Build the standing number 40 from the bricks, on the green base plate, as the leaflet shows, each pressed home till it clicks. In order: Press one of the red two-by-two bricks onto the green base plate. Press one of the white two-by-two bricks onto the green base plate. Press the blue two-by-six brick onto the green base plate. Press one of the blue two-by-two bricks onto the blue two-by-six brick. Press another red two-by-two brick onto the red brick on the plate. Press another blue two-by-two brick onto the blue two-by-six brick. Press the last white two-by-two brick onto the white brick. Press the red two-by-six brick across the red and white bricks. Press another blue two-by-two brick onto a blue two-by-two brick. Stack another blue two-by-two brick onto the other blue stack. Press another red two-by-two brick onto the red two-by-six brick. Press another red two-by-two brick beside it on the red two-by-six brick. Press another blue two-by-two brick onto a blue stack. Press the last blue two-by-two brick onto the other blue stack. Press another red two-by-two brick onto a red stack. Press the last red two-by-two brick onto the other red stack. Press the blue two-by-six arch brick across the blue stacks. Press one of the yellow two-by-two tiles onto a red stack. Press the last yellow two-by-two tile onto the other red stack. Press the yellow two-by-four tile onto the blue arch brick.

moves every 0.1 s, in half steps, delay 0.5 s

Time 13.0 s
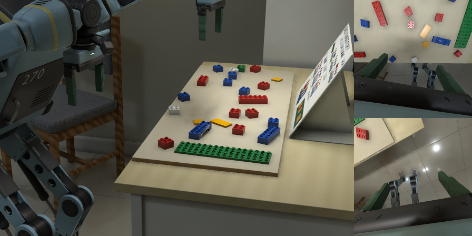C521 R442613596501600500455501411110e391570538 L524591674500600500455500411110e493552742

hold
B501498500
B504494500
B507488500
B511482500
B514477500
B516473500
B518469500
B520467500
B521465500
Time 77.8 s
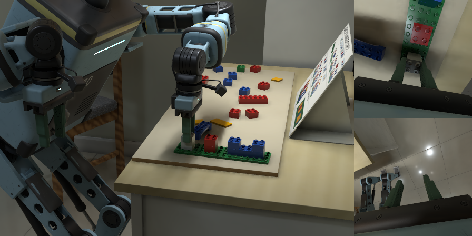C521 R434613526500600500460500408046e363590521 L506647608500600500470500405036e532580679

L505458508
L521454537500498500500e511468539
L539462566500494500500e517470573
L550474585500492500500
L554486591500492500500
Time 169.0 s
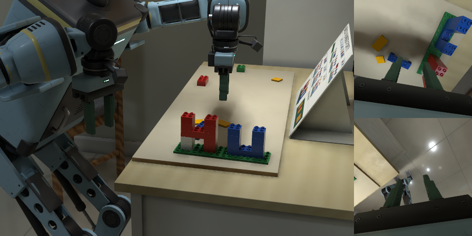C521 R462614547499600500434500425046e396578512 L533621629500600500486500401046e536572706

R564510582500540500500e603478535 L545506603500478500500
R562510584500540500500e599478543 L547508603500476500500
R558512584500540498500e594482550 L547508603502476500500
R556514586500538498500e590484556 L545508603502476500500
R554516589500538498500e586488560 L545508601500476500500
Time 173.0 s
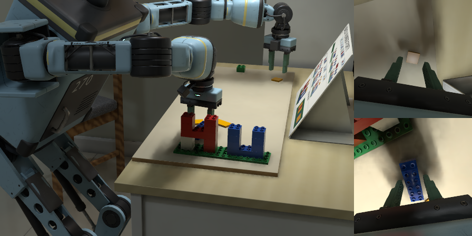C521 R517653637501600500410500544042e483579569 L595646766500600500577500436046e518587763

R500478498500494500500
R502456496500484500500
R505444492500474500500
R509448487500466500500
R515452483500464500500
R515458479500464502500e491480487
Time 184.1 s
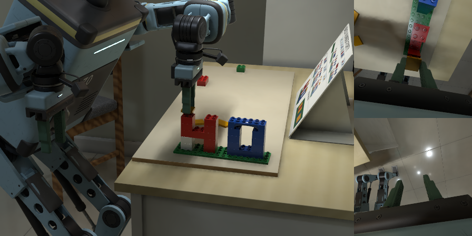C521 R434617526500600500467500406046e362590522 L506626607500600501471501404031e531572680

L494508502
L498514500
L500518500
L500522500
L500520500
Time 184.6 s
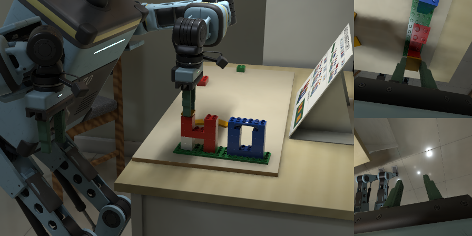C521 R434617526500600500467500406046e362590522 L506628607500600500471500404031e531573681

hold
hold
L500510500
L500502500500500500510
L500500500
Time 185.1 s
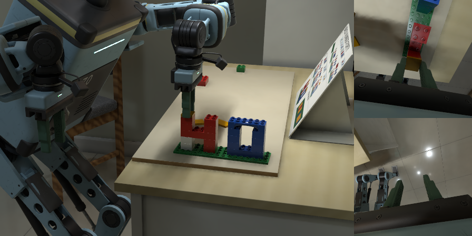C521 R434617527500600500467500406046e362590522 L506629607500600499471499404031e531574681

hold
hold
L500498500
L500488500
L500480500502500500475
L500484500
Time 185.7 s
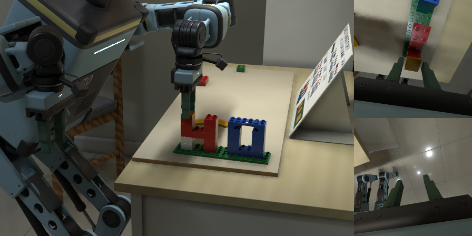C521 R434617526500600500467500406046e362590522 L506629607500600499471499404041e531574681

hold
hold
L500502500
L500508500
L500516500
L500520500
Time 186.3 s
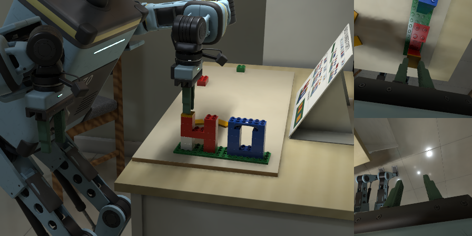C521 R434617526500600500467500406046e362590522 L506626607500600500471500404016e531572681

L500522500
hold
hold
L500510500
L500496502e498490500
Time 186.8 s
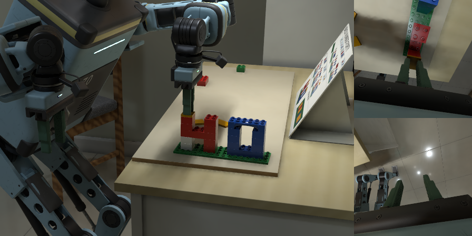C521 R434617527500600500467500406046e362590522 L506628607500600500471500404016e531573680

L503478512500498502500
L506464528500494502500
L512472561500488500500
L518490589500484500530
L521506603500478500500
L519518605500474500500e515508605
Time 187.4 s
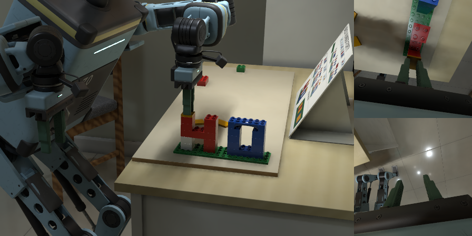C521 R434617526500600500467500406046e362590522 L506627608500600501471501404016e531571681

L519530603500474500500e507510606
L519538601500474500500
L518548593502476500500
L518556583502478500500
L512562561500482502500
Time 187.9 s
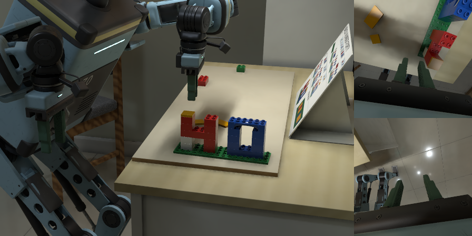C521 R434617526500600500467500406046e362590522 L510623628500600500486500401038e536571704

L507560540500486500500
L503550522502492500500e497522520
L503538510502494500500e498512504
Re500496500 L500520502
L500508500
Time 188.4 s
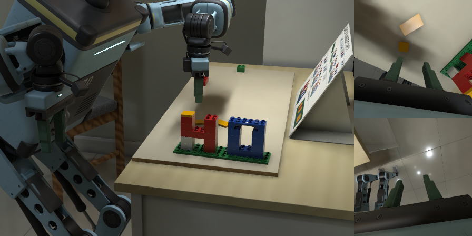C521 R434617526500600500467500406046e362591522 L515636653500600500508500400046e535579729

hold
hold
L498518500
L498534500500498502500
L500536500
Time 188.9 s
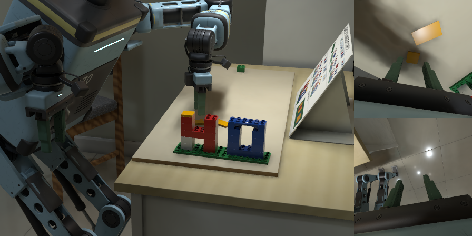C521 R434617526500600500467500406046e362590522 L516646657500600500514500401046e535583731

L500528500e500510498
L498518500e500504498
L500508500
hold
L500502500
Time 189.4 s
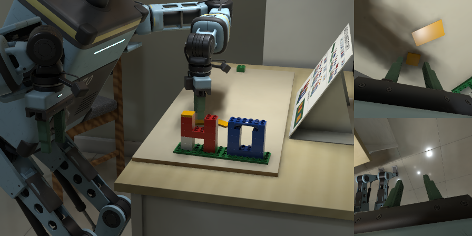C521 R434617526500600500467500406046e362590522 L516650657499600500515500401046e535586731

L500500500500500500460
L500500500500500500460
L500500500500500500460
L500500500500500500469
hold
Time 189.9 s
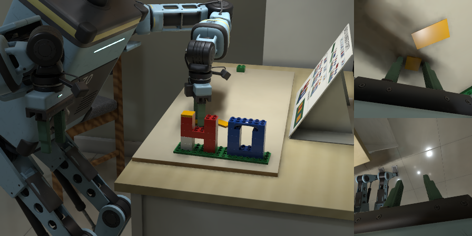C521 R434617526500600500467500406046e362590522 L516654657499600500515500401046e535587731

hold
L500476498500502500500
L502450494500506500500
L503426478500510500500
L503414460500514500500e505448462
Re502506498 L506416437500518500500
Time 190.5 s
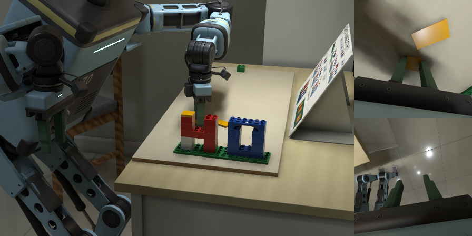C521 R434617526500600500467500406046e362590522 L516654657499600500515500401031e535587731

L509426421500522500500
L510438409500524500500
L511446401498524500500e498466406
L511462399500524500500
L511470397500522498500
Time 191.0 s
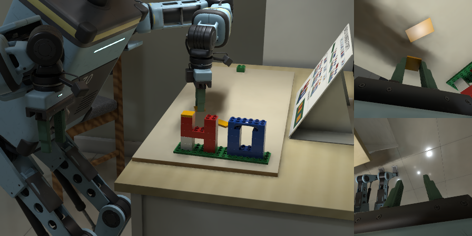C521 R434617526500600500467500406046e362590522 L516637651499600500507500400031e536577723

L511480397498520498500
L511492403498518498500
L511506419500514500500
L508518437500510500500
L506526466
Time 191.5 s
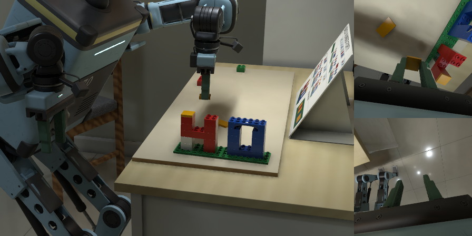C521 R434617526500600500467500406046e362591522 L519623625499600501484501401031e535570697

L503526488498502498500
L502516498
L500506500
hold
hold
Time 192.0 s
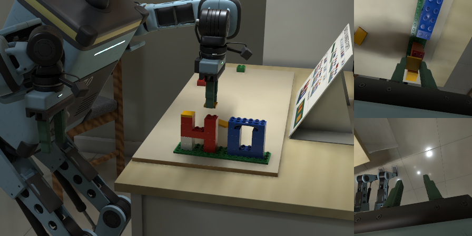C521 R434617526500600500467500406046e362591522 L521623603499600501471501404031e530573679

L502506502
L502510502
L502510502
L500508500
L496506500
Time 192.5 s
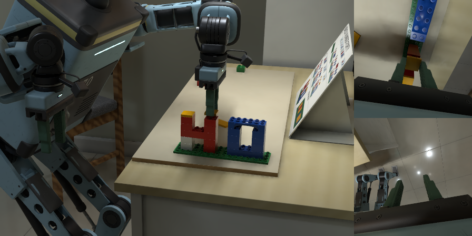C521 R434617526500600500467500406046e362591522 L521626602500600500471500404031e531574679

L494506500
L496512500
L500516500
L500522500
L500522500
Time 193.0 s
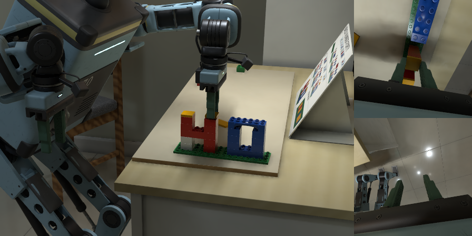C521 R434617526500600500467500406046e362591522 L521628603500600500471500404031e531575679

hold
L500520500
hold
hold
L500510500
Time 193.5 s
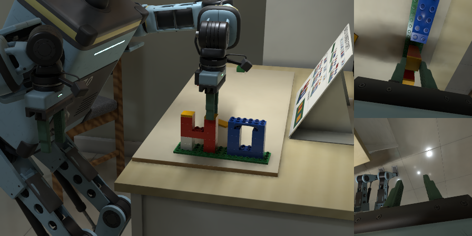C521 R434617527500600500467500406046e362591522 L521629603500600500471500404031e531575680

L500502500500500500510
L500500500
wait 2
L500498500
L500490500
L500482500502498500475
L500486500
L500496500500500502500
hold
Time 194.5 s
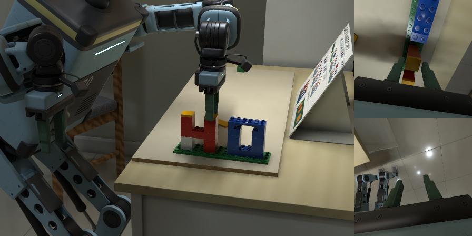C521 R434617526500600500467500406046e362591522 L521629603500600500471500404041e531575680

hold
L500508500
L500516500
L500520500
L500522500
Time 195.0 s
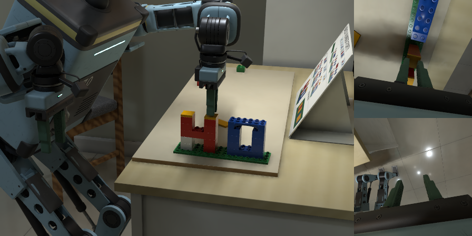C521 R434617526500600500467500406046e362591522 L521626603499600500471500404016e531574679

hold
hold
L500510500
L500494502
L503478514500504500500
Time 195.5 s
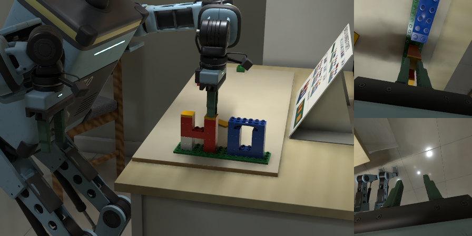C521 R434617527500600500467500406046e362591522 L521628603499600500471500404016e531575680

L506464532500506500500
L512474563500512500500
L520490591500520500530
L525506607500526500500e523506607
Re500500500 L525516609500528500500e515510609
L523528607500528500500e509518608
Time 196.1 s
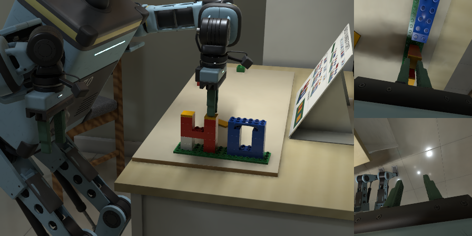C521 R434617526500600500467500406046e362591522 L522625605499600500469500405016e532573683

L521540605502528502500e501526604
L521546597500528500500
L520558587500526500500
L514562565502520500500
L509560543502516500500
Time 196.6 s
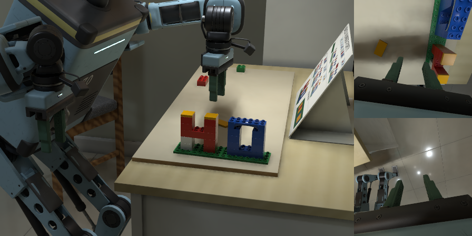C521 R434617527500600500467500406046e362591522 L527625630500600500450500413046e537575710

L506552524500510500500
L503540512500506500500
L500520504
hold
hold
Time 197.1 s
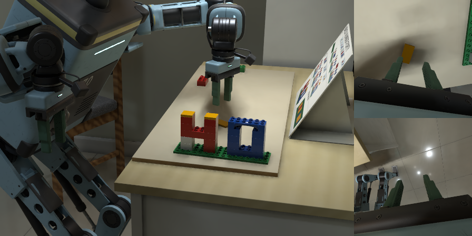C521 R434617527500600500467500406046e362591522 L532639653500600500432500427046e535584731

L500518500502500500500
L498536500
L498538500
L500528500500502500500
L500518500
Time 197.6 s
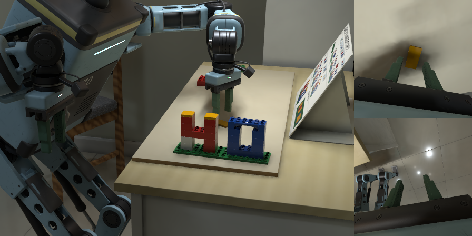C521 R434617526500600500467500406046e362591522 L533646655500600500429500430046e535587732

L500510500500500500500
hold
hold
L500500500500500500460
L500500500500500500460
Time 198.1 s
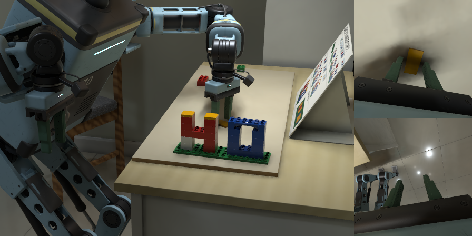C521 R434617526500600500467500406046e362591522 L533653655500600501428500430046e535591732

L500500500500500500460
L500500500500500500469
hold
hold
L500478498500498500500e502480496
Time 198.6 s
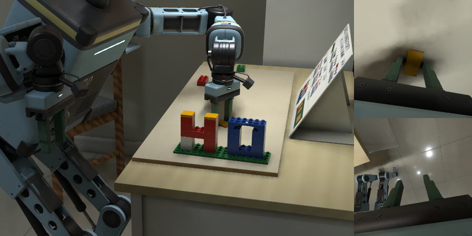C521 R434617526500600500467500406046e362591522 L533654655500600501428500430037e535591731

L500454494500496500500
L503432480500492500500
L508420463500486500500
L510420445500482500500
L513430431500480500500
L517442419500478500500
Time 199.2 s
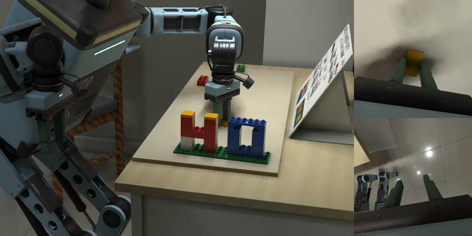C521 R434617527500600500467500406046e362591522 L533651655500600501429500430031e535588731

L518450411500476500500
L518458407500476500500e498472406
L518466405500478500500e490474406
L519474402498478498500
L521482402498478498500
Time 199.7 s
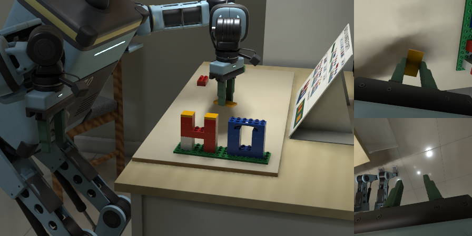C521 R434617526500600500467500406046e362591522 L535631641500600501440500420031e537579716

L522488406498480498500
L518498415500484498500
L515510429500488498500
L512520447498492498500
L508524471
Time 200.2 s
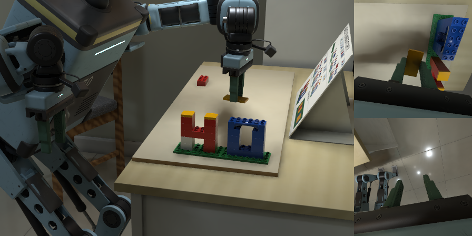C521 R434617526500600500467500406046e362591522 L540622615499600501459500409031e534574689

L503524492
L502516500500500500500
hold
hold
hold
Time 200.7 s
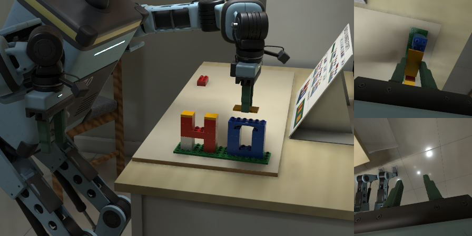C521 R434617526500600500467500406046e362591522 L544623596499600500471500404031e527575671

L500504500
L500510500500498500500
L498512500
L500510500
L502506500
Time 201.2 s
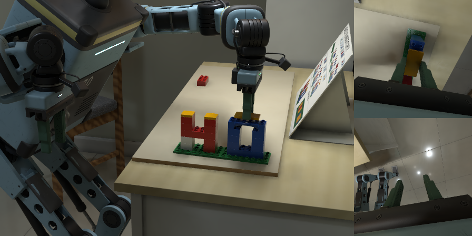C521 R434617526500600500467500406046e362591522 L544626596499600500471500404031e527577671

L504506500
L504514500
L500522500
L500528500
L500532500
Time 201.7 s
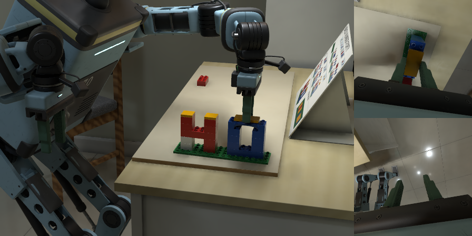C521 R434617526500600500467500406046e362591522 L544628596499600500472500404031e527578671

hold
hold
hold
L500514500
L500502500500500500510
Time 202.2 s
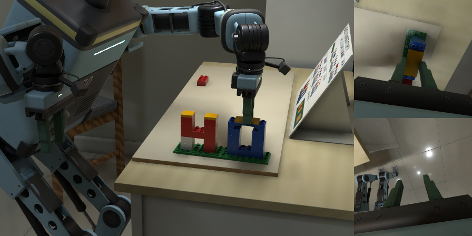C521 R434617527500600500467500406046e362591522 L544629596500600500471500404031e528578671

L500500500
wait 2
L500496500
L500488500
L500482500502500502500
L498486500
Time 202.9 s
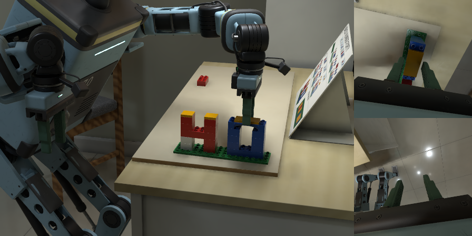C521 R434617526500600500467500406046e362591522 L544629596500600500471500404041e528578671

hold
L500500500
L502502500500500500475
hold
hold
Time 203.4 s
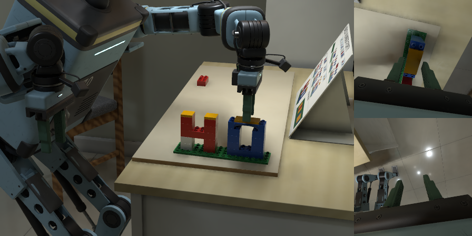C521 R434617526500600500467500406046e362591522 L544626596499600501471500404041e527577671

L498500500
hold
L500506500
L502516500
L502524500
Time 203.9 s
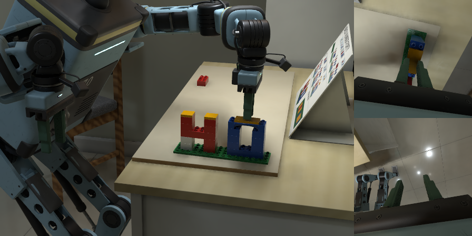C521 R434617526500600500467500406046e362591522 L544626596499600501471500404016e527577670

L500528500
L500530500
L500528500
L500512500
L500494502
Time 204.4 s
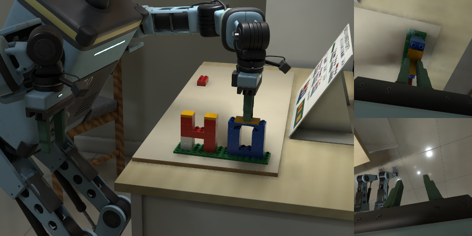C521 R434617527500600500467500406046e362591522 L544628596499600500471500404016e527578671

L500472504
L497452512
L491442539
L488440567500500500534
L486450585e526464592
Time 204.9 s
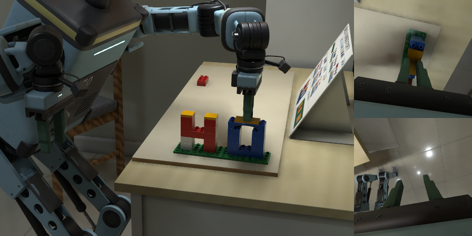C521 R434617526500600500467500406046e362591522 L544627596499600501471500404016e527578671

L483464597e525472601
L481474602500500500500
L481480604
L479486606
L479490606
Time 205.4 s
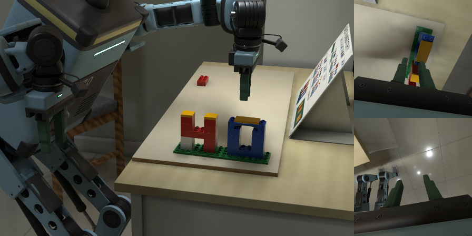C521 R434617526500600500467500406046e362591522 L542613609500600500471500404040e532569684

L481492606
L481494606
L481498604e483506601
L481500602e477506598
L482500589e474508588
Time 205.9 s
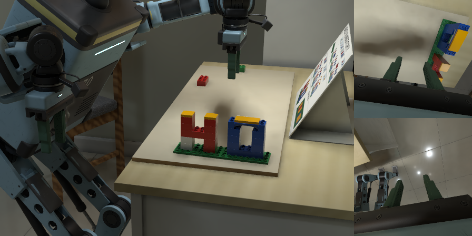C521 R434617526500600500467500406046e362591522 L537608637501600500471500404050e535568713

L485502575
L488502559
L493502543
L496502522500500500500
hold
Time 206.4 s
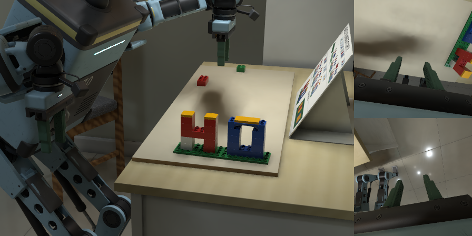C521 R434617527500600500467500406046e362591522 L532608663500600500471500404050e530570739

L500500500
hold
hold
hold
hold
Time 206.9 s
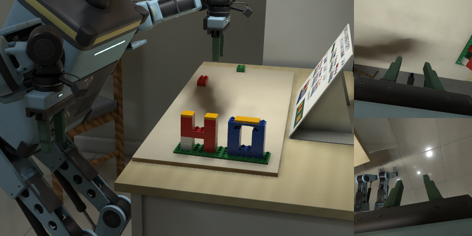C521 R434617526500600500467500406046e362591522 L530608673501600500471500404050e527572748

hold
hold
hold
hold
hold
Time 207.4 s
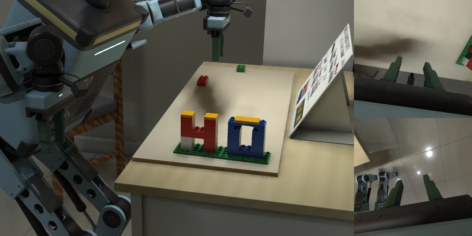C521 R434617526500600500467500406046e362591522 L530608673500600500471500404050e527572748

hold
hold
hold
hold
hold
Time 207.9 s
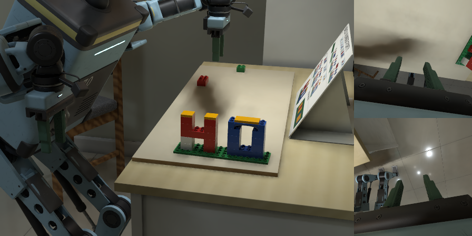C521 R434617526500600500467500406046e362591522 L530608673500600500471500404050e527572748

done
